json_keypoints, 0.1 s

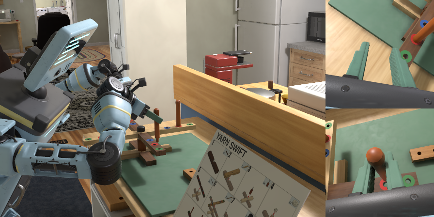R 533 82 208, 72 35 -60, 44 -90 0, 17. L 386 484 164, 58 -49 -65, -64 -77 0, 33. Base. Camera 664 -1414 682, -7 96 -28, 100 6 -3
{"right": {"points": [447.4, 40.4, 280.2, 525.5, 98.4, 207.6, 541.4, 65.5, 207.7]}, "left": {"points": [316.2, 542.5, 242.2, 369.2, 463.3, 164.6, 403.0, 503.7, 164.4]}, "base": [0.0, 0.0, 0.000]}

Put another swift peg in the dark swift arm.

{"right": {"points": [438.0, 46.7, 275.3, 519.5, 97.2, 202.4, 528.2, 79.2, 202.5]}, "left": {"points": [316.3, 542.3, 242.3, 369.3, 463.1, 164.7, 403.2, 503.5, 164.5]}, "base": [0.0, -0.1, 0.000]}
